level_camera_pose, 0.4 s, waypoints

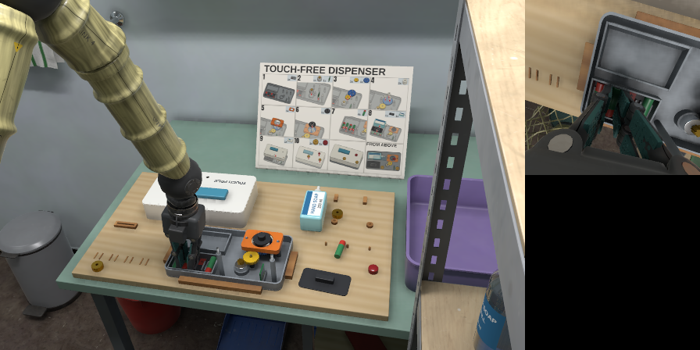R -235 817 813, -10 99 2, 97 11 -23, 14. Base. Camera 866, -5 59 80, 100 8 0
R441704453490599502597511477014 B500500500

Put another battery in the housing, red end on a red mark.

R441704453490599502597511477029 B501500500
